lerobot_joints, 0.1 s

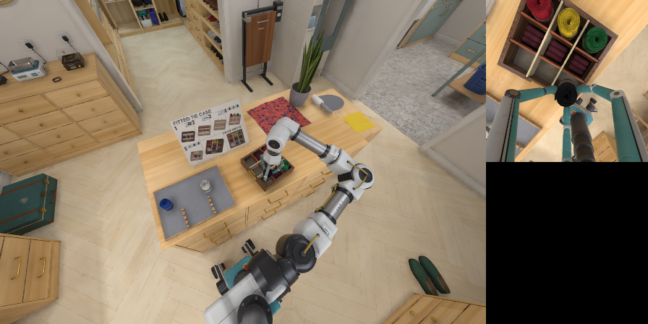R joints 106 86 -82 114 -82 106 26, 392 -394 125, 0 0 -100, -100 -5 0, 46, tips 0 -30 199, 25 15 199, -26 15 199. Torso joints 276. Camera 120 -49 925, 43 -29 -85, -56 -83 0
{"j1.pos": 105.6, "j2.pos": 85.7, "j3.pos": -82.0, "j4.pos": 113.6, "j5.pos": -82.3, "j6.pos": 106.1, "j7.pos": 26.3, "grip.pos": 26, "thumb_x.pos": 0.0, "thumb_y.pos": -29.7, "thumb_z.pos": 199.0, "index_x.pos": 25.2, "index_y.pos": 14.5, "index_z.pos": 198.9, "middle_x.pos": -25.8, "middle_y.pos": 14.7, "middle_z.pos": 199.3, "t1.pos": 275.8}

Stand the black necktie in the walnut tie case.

{"j1.pos": 105.3, "j2.pos": 85.9, "j3.pos": -82.2, "j4.pos": 113.7, "j5.pos": -82.5, "j6.pos": 105.7, "j7.pos": 26.2, "grip.pos": 18, "thumb_x.pos": -0.5, "thumb_y.pos": -25.2, "thumb_z.pos": 198.0, "index_x.pos": 19.2, "index_y.pos": 11.5, "index_z.pos": 197.9, "middle_x.pos": -18.3, "middle_y.pos": 10.2, "middle_z.pos": 197.3, "t1.pos": 275.8}
